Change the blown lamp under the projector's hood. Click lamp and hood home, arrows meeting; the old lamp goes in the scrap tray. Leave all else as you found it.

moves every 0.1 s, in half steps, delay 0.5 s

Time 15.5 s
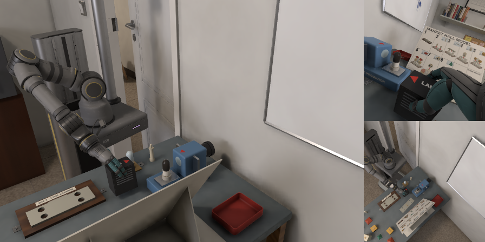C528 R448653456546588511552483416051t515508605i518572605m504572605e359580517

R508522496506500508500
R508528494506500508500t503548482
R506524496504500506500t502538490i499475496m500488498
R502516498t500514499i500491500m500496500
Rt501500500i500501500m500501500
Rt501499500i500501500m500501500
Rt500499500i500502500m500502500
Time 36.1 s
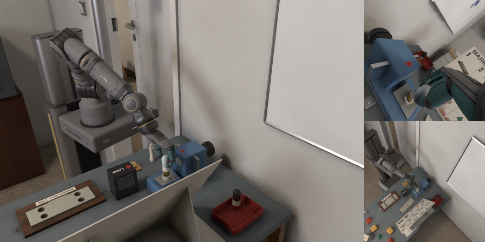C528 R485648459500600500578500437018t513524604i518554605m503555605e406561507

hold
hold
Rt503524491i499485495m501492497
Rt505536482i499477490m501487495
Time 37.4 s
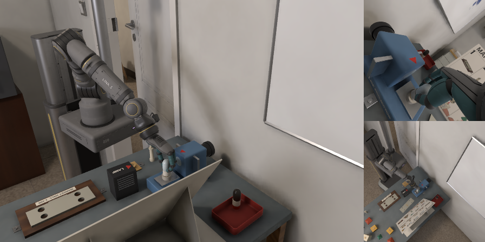C528 R486652459500600500578500437015t514526604i517554605m503554605e408562506

R496534498
hold
hold
R496526498t503534482i500478490m502489497
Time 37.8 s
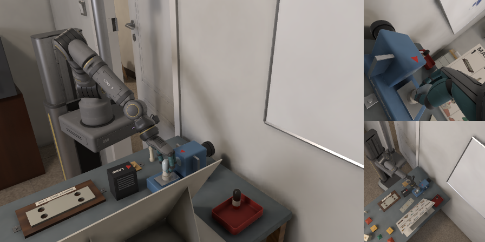C528 R486653459501600498578498438014t514526604i517553604m502553604e409562506

R496518498t502529486i500481492m502491497
R496510498t502526489i500483494m502492498
R498502498t501523491i500485495
R498498498t501522492i500486496m502493499
R498494500t500520492i499487495
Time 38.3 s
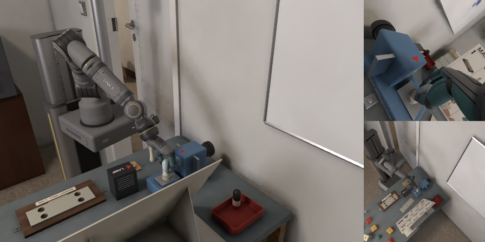C528 R486653459501600498578498438014t514526604i517552604m502553603e408562506

Rt500520493i499488496m501494499
Rt500519493
hold
Rt500518494
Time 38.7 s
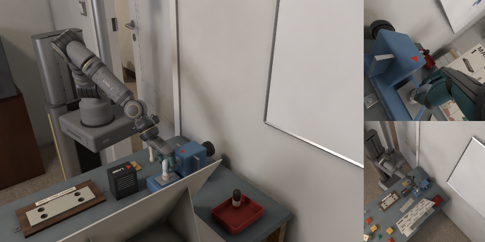C528 R486653458500600499578499437015t515526604i518553605m503553604e407563506

hold
Rt500513496i499491497m500495498
Rt500505498i499497499m500498499
Rt500499500i500501500m500501500
Rt500499500i500501500m500501500
Rt500498500i500501500m500502500
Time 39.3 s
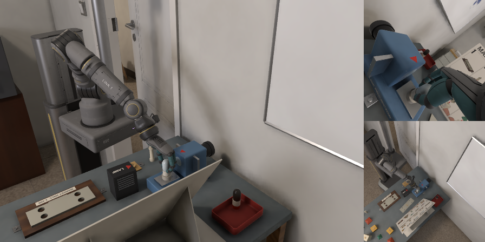C528 R485653458500600500578500437017t515525604i519554605m503554605e407562506

Rt500498500i500502500m500502500
Rt500495500i500505500m501505500
Rt499494500i500507500m501507500
R500500498t498495500i499504500m500505500
Rm500502500
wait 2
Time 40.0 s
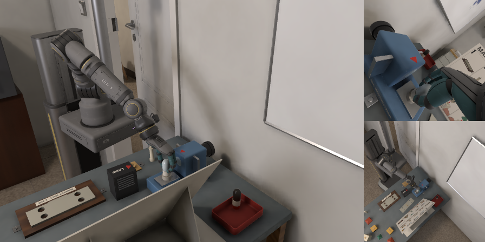C528 R485652459500600500578500437022t515522604i519557606m503557605e407562506

R500476500500502498500t499497500i500502500m500502500
R498450500502504496500t499492500i500508500m500508500
R496416498502506492500t499487500i500513500m500513500
R486396497503508488500t500483500i500516500m500516500
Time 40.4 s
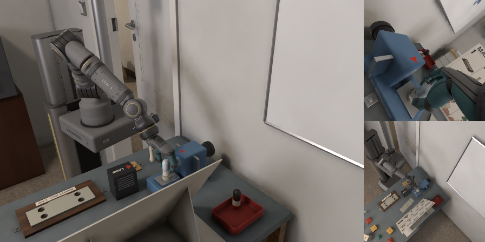C528 R485652458500600500578500437033t514517604i518562606m504563605e406563505

R454406492505512482500t500485500i500514500m500514500
R415430488507518476500
R385466486509522472500
R369490483508524470500
R363504483508524470500
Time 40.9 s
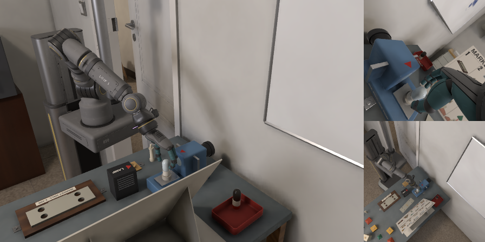C528 R485643458503600501576498435052t512507605i518572606m503572606e401560509

R361508481508524470500
R367508483508522470500
R377508484509520472500
R401508487507516478500
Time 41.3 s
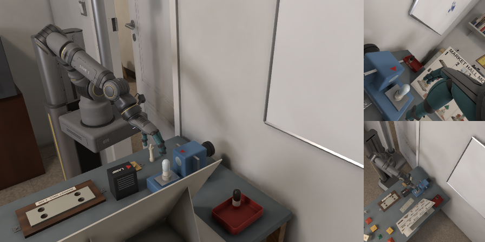C528 R471632457517598503568490428076t512495604i518583606m503583606e383560517

R427506492505512486500
R458504494504508492500
R478504497
R492502496
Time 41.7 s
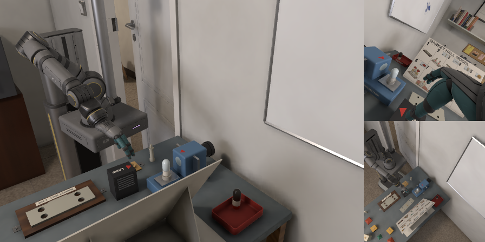C528 R449633454536593504555482418076t512495604i518583606m503583606e361571526

hold
R500500498
hold
hold
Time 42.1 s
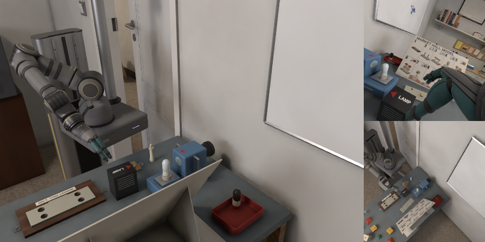C528 R437633453544590503548480415076t512495604i518583606m503583606e354578531

R516520501
R532540502
R552566505
R560582507500502500500t500502500i500498500m500498500
R555588509t500504501m500499500
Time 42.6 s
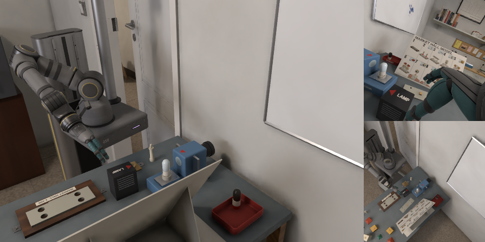C528 R436634453545589504547480414076t512495604i518583606m503583606e353579532

R541584510t500512502i500494501m500497500
R524570509t500504500i500497500m500496500
R514554507t500507499i500493499m500491499
R506534506t500505499i500492499m500490500
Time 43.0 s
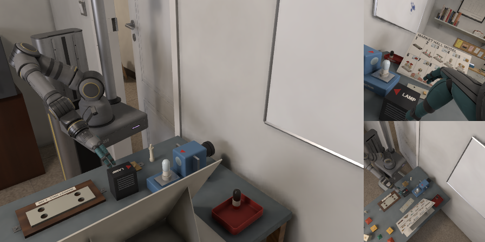C528 R442641453545589504547480414076t512495604i518583606m503583606e356577527

Rt500505500i500497500m500498500
Rt501515500i500493501m500498500
Rt501525498i499486500m500494499
Ri499484500
